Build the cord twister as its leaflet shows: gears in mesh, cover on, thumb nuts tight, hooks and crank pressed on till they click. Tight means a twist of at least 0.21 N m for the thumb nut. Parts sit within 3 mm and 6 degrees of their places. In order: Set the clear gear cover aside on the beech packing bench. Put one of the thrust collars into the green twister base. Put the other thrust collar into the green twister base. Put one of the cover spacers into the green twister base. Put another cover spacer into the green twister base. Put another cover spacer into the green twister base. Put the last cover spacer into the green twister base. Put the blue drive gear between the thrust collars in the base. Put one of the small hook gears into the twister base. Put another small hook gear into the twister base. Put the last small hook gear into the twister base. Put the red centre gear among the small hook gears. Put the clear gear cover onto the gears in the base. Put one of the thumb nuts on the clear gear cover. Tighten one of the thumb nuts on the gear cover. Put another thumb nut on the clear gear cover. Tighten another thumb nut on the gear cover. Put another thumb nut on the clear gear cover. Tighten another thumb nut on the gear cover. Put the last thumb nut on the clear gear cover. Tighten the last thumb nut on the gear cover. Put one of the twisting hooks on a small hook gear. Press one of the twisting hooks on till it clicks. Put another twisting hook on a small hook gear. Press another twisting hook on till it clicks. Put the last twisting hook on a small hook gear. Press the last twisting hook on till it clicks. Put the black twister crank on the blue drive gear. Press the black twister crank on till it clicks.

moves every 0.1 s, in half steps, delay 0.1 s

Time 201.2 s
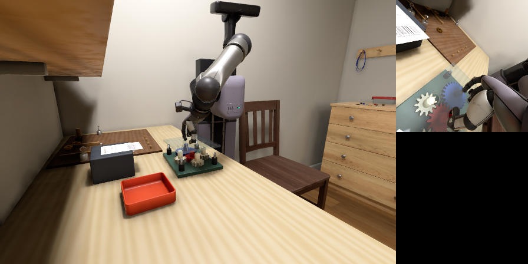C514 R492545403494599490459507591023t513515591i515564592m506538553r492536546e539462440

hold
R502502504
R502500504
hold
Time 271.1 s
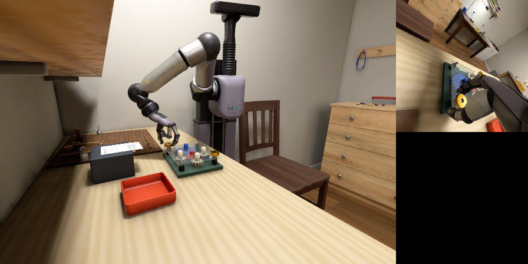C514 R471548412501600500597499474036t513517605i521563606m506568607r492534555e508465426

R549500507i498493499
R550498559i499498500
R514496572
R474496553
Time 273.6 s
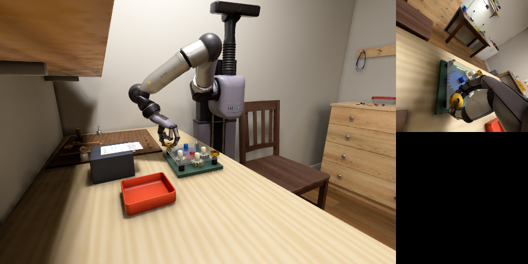C514 R473549410500600500596500473024t513520604i520556605m505557605r492534555e510465426

R501498502500544500500i498486496
R503498501500572500500r500500498
R503498501500588500500r500500498
R502498499500594500500i498486495m500487494r500500498
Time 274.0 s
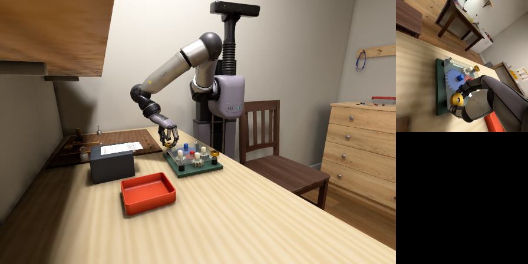C514 R473549410500600500590500455021t512522604i520556605m505556605r492534552e511464427

R502498499500594500500
R502498499500594500500m500487495r500500498
R500496500498596501500
R500496500498580501500t508528489i497488496r500501498e557498521
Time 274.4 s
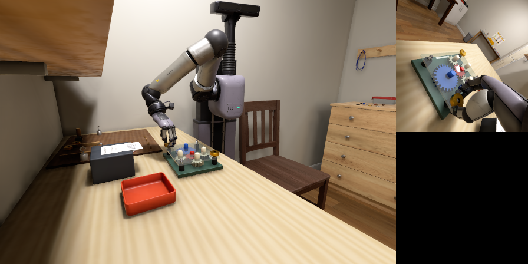C514 R473549410500600500555500417021t509522604i521555605m505556605r492534550e517462430

R500496500498552501500
hold
Rt511528489m499486494r500501499
hold
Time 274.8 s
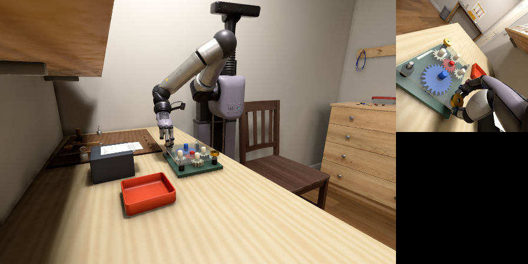C514 R474549410500600500523500403021t508522604i521555605m506556605r492535548e524461432

hold
Rt509522493i498490497m499489496
Rt503508499i499497499m500496499
Rt500499500i500501500m500501500
Rt500498500i500502500m501502500
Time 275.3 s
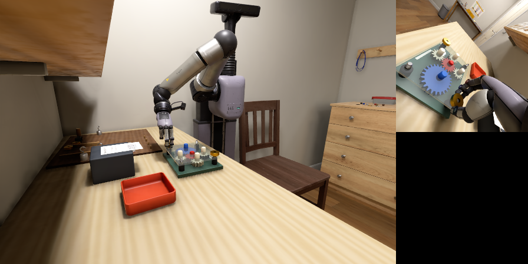C514 R473549410500600500522500402022t509521604i521555605m505556605r492536547e524461433

Rt500498500i500503500m500504500
Rt500497500i500504500m500504500
Rt502495500i499506500m500505500r500499504
Rt503496500i499504500m500503500r500498505
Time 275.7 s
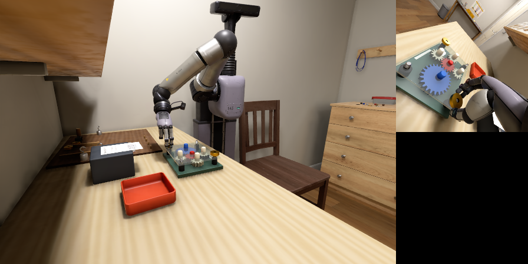C514 R473548410500600500522500402029t508518604i521559605m505560605r492536547e524461433

Rt503498500r500498505
Rt502500500r500499504
R501500502500492500500r500500503
R503500501500456500500t501501500
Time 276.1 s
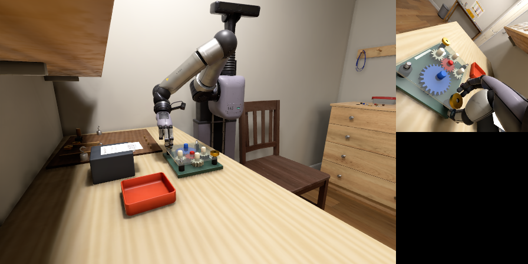C514 R473548410500600500522500402036t511515604i520563605m505563606r492534553e525461433

R502500499500412500500r500500501
R501500502502380499500
R499498503500372500500
R499498503500404500500
